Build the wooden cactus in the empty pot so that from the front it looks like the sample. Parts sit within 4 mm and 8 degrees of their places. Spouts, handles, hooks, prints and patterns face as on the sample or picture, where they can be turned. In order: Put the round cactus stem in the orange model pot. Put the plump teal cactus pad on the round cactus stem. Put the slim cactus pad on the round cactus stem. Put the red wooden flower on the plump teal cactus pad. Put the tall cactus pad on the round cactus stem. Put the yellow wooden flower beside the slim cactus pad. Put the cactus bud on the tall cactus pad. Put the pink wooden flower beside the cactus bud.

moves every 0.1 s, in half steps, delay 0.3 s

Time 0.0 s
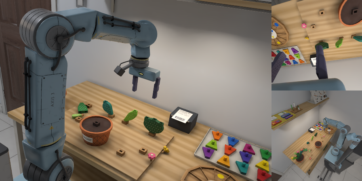C525 R509590446500600499415500552072e453531388

hold
R500496500
R500484500e500484500
R500468500e500466500
R500454500e500456500
R500446500e500458500
R500452500e500460500
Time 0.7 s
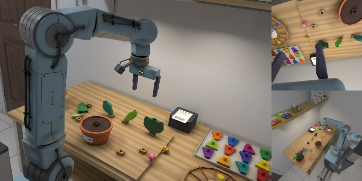C525 R509586446499600500415500552072e453528388

R500462500e500460500
R500462500e500460500
R500460500e500458500
R500458500e500458500
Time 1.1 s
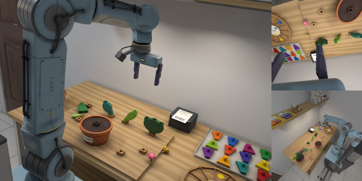C525 R509576446499600499415500552072e453519388

R500462500e500458500
R500470500e500458500
R500486500e500474500
hold
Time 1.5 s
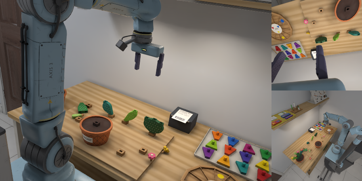C525 R509567446500600499415500552072e453510388

hold
hold
hold
R504508504500494500500
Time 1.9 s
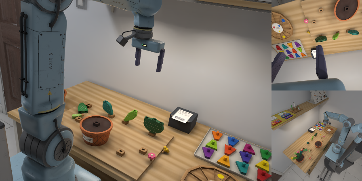C525 R509565446500600499415500552072e453506388

R511522511500484500500
R522546523500470500500
R531568534500458500460
R536586543500448500460
R538596547500442500460
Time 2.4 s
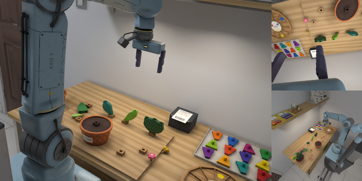C525 R511569448499600500410500545072e455507392

R539600549501440499463
R538600550501440499500
R536598551501442499500
R536598551501442499500
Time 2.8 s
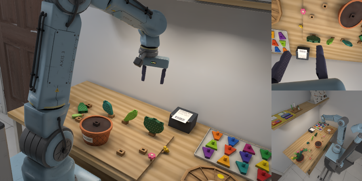C525 R519588457499600499400499505045e464510407

R535598553499442499500
R533600554499440499500
R533600557501440499500
R531594554503444500500
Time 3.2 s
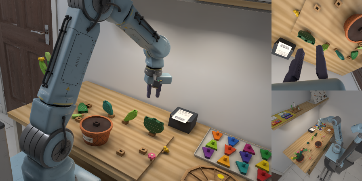C525 R527610468499600499407499462027e477517423

R525580548500452500500
R521568541500460500500
R512544527501472499500
R507526516501482499500
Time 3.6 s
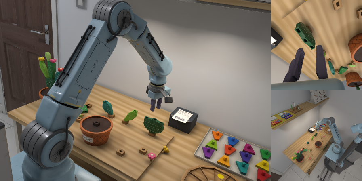C525 R533631480499600499432499427027e491529436

R503510509
hold
hold
hold
